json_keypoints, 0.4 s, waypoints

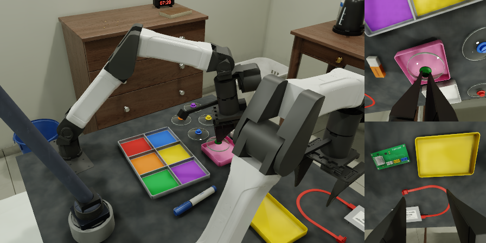R 398 -297 898, -5 -3 -100, -2 100 -3, 75. L 423 31 841, 17 -11 -98, 60 80 1, 12. Camera -140 -529 1415, 51 66 -55, 80 -60 1
{"right": {"points": [403.1, -293.2, 1018.0, 398.7, -344.5, 899.6, 396.6, -249.6, 896.7]}, "left": {"points": [402.1, 44.5, 958.3, 432.5, 43.7, 841.1, 413.3, 17.8, 840.8]}}

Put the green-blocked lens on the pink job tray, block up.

{"left": {"points": [407.6, 40.5, 950.8, 435.6, 35.2, 833.7, 422.3, 17.4, 833.5]}}
